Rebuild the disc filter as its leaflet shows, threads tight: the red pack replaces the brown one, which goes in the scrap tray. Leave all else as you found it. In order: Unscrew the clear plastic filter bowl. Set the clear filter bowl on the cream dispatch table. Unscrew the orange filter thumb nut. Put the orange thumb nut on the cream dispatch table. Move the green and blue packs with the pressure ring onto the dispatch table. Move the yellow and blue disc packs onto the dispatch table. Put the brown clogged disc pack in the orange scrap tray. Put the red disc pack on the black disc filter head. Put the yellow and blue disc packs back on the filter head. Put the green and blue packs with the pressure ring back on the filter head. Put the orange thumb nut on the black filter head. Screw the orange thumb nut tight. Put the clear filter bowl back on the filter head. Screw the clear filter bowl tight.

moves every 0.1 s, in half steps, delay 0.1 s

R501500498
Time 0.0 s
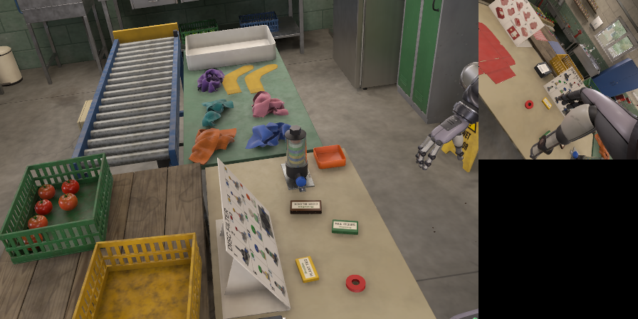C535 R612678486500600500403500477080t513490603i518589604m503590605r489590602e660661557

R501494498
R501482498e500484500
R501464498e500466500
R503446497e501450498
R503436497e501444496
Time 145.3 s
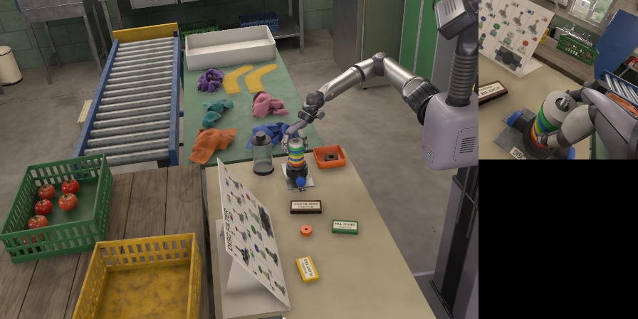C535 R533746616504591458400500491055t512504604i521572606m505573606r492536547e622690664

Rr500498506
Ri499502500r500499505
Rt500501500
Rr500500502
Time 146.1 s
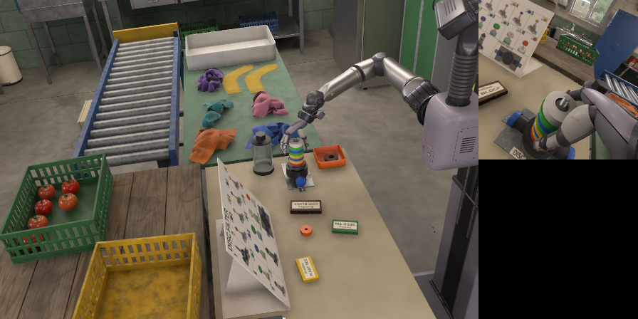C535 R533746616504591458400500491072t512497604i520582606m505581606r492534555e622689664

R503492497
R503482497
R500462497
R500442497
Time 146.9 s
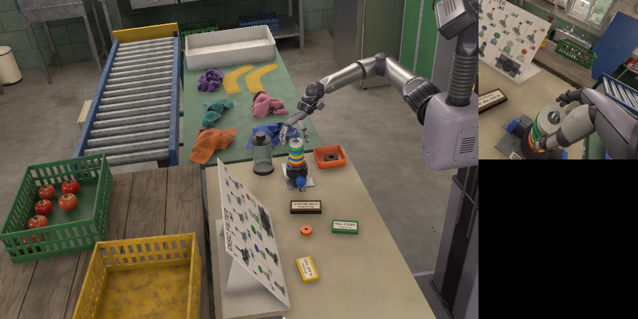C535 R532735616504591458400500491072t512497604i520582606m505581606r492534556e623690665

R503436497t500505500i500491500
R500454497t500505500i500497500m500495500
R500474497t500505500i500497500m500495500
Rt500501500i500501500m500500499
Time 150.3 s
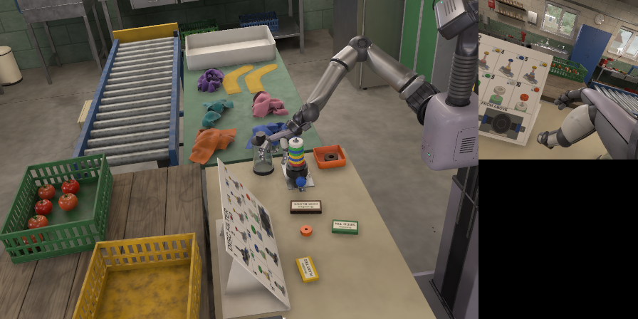C535 R510728573479583449402483514055t512506605i520573606m505573606r492534556e593659633

R535554380540450501500e464470363
R542558390538452500500e473480365
R546562401538456497500e481488371
R550562412537458496500e488494378
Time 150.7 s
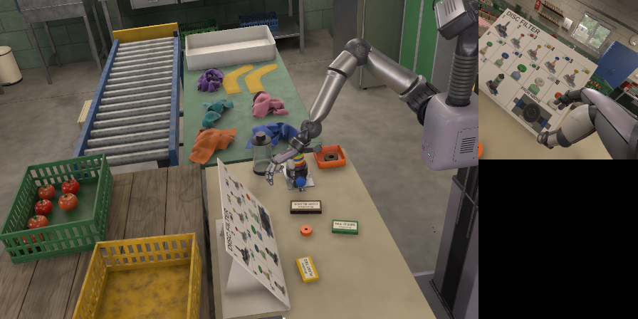C535 R516737553489593464403482482055t512506605i520573606m505573606r492534556e586653611

R552560423535462498500e494500387
R547556435532464498500e500504398
R544552446530470498500
R541548456527474496500
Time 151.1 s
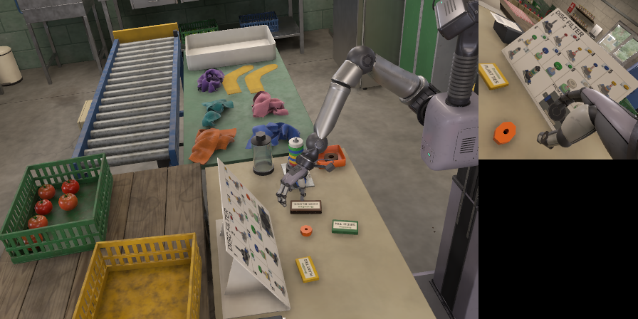C535 R524747541497598482410489459055t512506605i520573606m505573606r492534556e585653592

R536540465522478498500
R530532473520482498500
R524526480514486498500
R518518487511490499500
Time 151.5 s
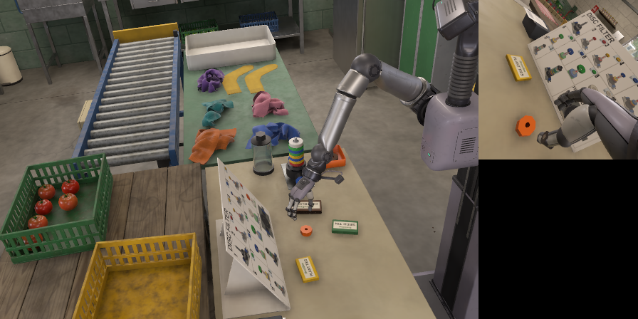C535 R530755535499600495416497446055t512506605i520573606m505573606r492534556e586654580

hold
hold
hold
hold
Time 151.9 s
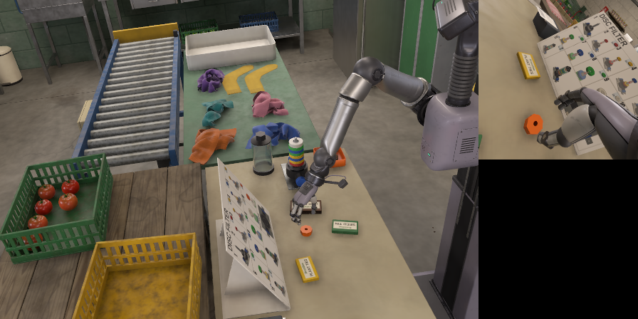C535 R532757534500600500418500442055t512506605i520573606m505573606r492534556e587655577

hold
hold
hold
R503500500
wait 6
Re496502512
hold
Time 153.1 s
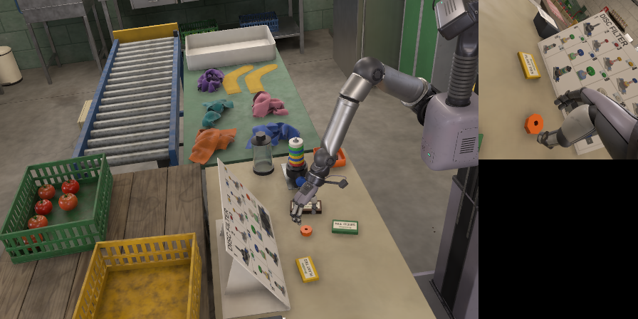C535 R532757534500600500418500442055t512506605i520573606m505573606r492534556e587655577

Re491504521
hold
Re490504522
Ri500502500m500499500
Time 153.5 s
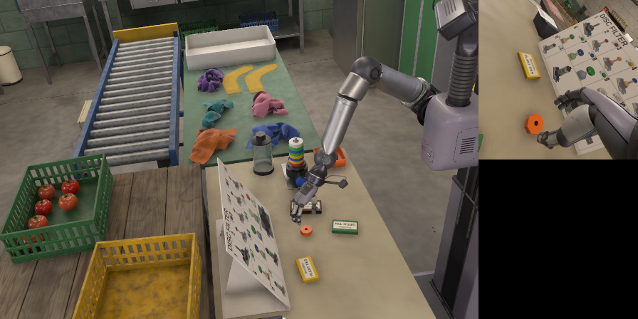C535 R532757534500600500418500442055t512506605i520573606m505573606r492534556e586656579

R502502501500502500500t500502500i500501500e487508523
R503510500500506500500t500507500i500499500m500497499r500500498
R502524501500516500500t500502500i500501500m500499500r500500499
R504540501500526500500t500506500i500498500m500497500r500500499
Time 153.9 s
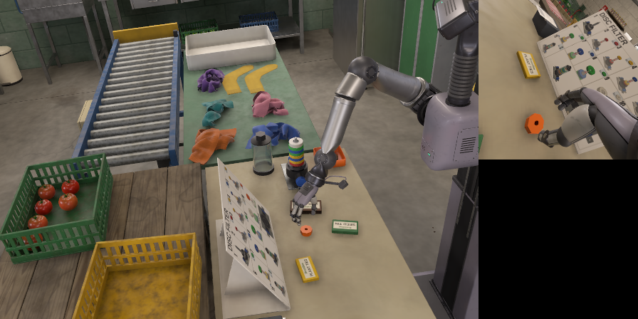C535 R532758534500600500417500444050t513509605i520574606m505571605r492534555e584657582

R504548501500532500500t500497500m500501500r500500501
R503548500500534500500
R503544500500526500500
R503542500t500500499i500501500m500499500
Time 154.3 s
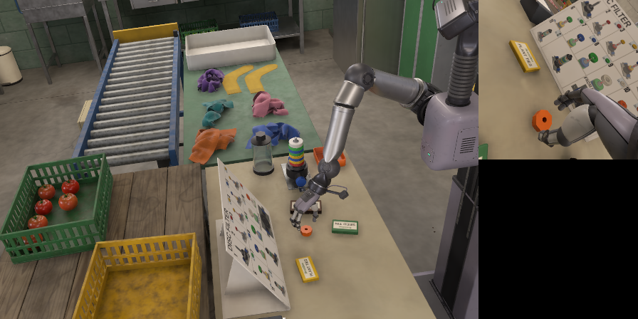C535 R532765534500600500409500459051t512508605i520572606m505571605r492534556e581661581

R503538500500508503500t500509500i500493500m500490500
R502534501t500512500i500490500m500488500
R501524498t500511500i500490499m500489500
R501512498500502500500t500503500m500495500
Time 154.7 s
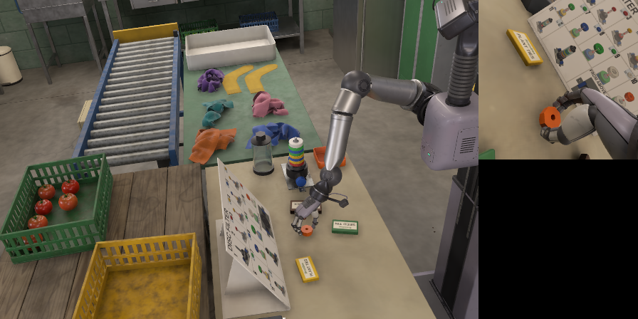C535 R532772534500600500407500463035t513516605i520565606m505562605r492534556e579667580

Rt500500499i500499500m500499500
Rt501514497i500493499m500493498r500500498
Rt503527492i499487497m499487495
Rt503533489i499484496m499484494r500500497
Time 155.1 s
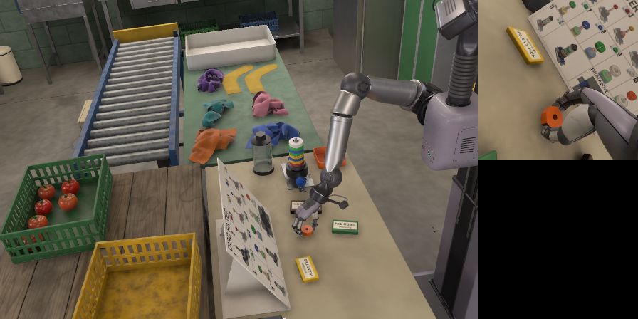C535 R533773534500600500407500464032t513516604i520562605m505561605r492534555e578668580

Ri498485496
Ri498484496m500483494r500500498
Rt503529490i498486496m500485494r500500498
R500494500500498500500t502526492i498487497m500486495r500500498
R500484500t502524493i498488498m500487496r500500498e504490508
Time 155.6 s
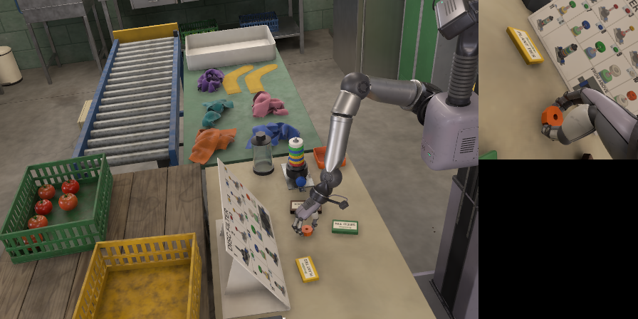C535 R533773534500600500407500464031t513518604i520561605m505561605r492534551e578668580

R500466503500496500500t501519495i499491498m500490497r500500498
R502446507500494500500t500514497i499493499m500492498r500500498
R503438515500488500500t500513498r500501498
R504440527500482500500t500512498i499494499m501493498
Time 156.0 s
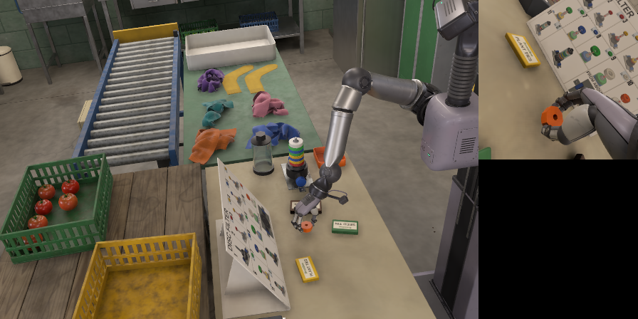C535 R532767535500600500408500462032t513517604i520561605m505561605r492534549e580665581

R503444541500468500500t500513497
R502446558500450500500r500501499
R501440578500432500500t501515497
R503430598500420500500t501516497i499493499m499492498
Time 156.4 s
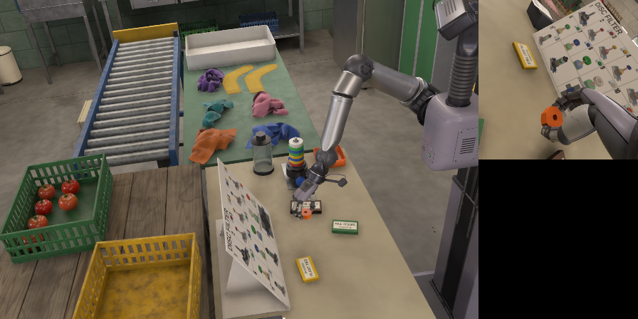C535 R532758542500600500417500444032t512516604i520561605m506561605r492535547e582657589

R505422612500412500500t501518496m499492497r500501500
R506418620500410500500t502520495i499491498m500490497
R506416623501408498500t502522494i499490497m500489496e537482591
R506416626503408500500t502524493i499489497m500488496e531492576
